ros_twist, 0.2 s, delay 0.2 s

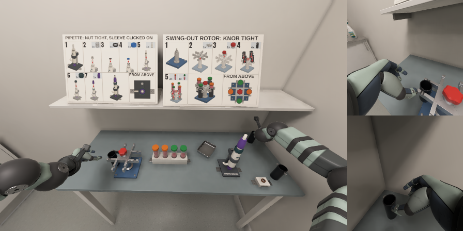R 531 -643 116, 69 -23 -68, -31 -95 0, 33, tips 13 8 104, 13 70 105, 5 37 63, -8 34 56. L 522 251 176, 47 -46 -75, -70 -72 0, 26, tips 12 -13 104, 12 -67 105, 5 -36 62, -8 -33 55. Base. Head -12 35. Camera 139 -19 611, 80 -17 -58, -21 -98 0

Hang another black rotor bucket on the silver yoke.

right_twist: {linear: {x: 0.066, y: -0.017, z: -0.061}, angular: {x: 0.00, y: 0.00, z: 0.00}}
right_gripper: {position: 0.027}
right_thumb: {thumb_x: 0.000, thumb_y: 0.000, thumb_z: 0.000}
right_index: {index_x: 0.000, index_y: 0.000, index_z: 0.000}
right_middle: {middle_x: 0.000, middle_y: -0.005, middle_z: -0.001}
right_ring: {ring_x: -0.005, ring_y: 0.004, ring_z: 0.000}
left_twist: {linear: {x: 0.002, y: 0.000, z: -0.001}, angular: {x: 0.00, y: 0.00, z: 0.00}}
left_gripper: {position: 0.026}
left_thumb: {thumb_x: 0.000, thumb_y: 0.000, thumb_z: 0.000}
left_index: {index_x: 0.000, index_y: 0.000, index_z: 0.000}
left_middle: {middle_x: 0.000, middle_y: 0.000, middle_z: 0.000}
left_ring: {ring_x: 0.000, ring_y: 0.000, ring_z: 0.000}
cmd_vel: {linear: {x: 0.000, y: 0.000}, angular: {z: 0.00}}
head: {pan: 0.00, tilt: 0.00}
